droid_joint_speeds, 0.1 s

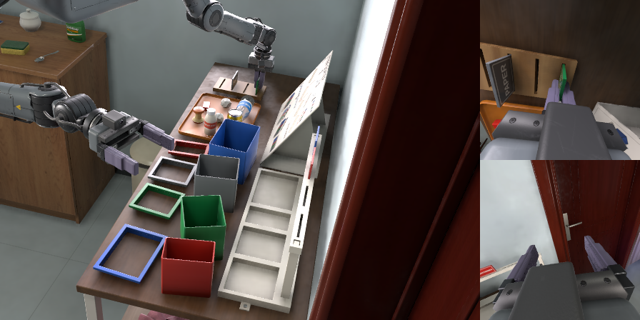R joints -33 19 -12 134 21 -12 6, 438 -246 1194, 100 0 -4, 0 -100 0, 94. L joints 2 29 81 40 -6 -69 33, 103 760 823, 0 0 -100, 95 32 0, 9. Torso joints 628. Base. Camera 994 -856 1797, -40 70 -59, 83 56 9

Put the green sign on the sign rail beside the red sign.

[0.00, 0.00, 0.00, 0.00, 0.00, 0.00, 0.00, 0.00, -0.01, -0.10, 0.03, 0.34, -0.03, -0.23, 0.01, 1.00, 0.000, 0.000, 0.000, 0.00]
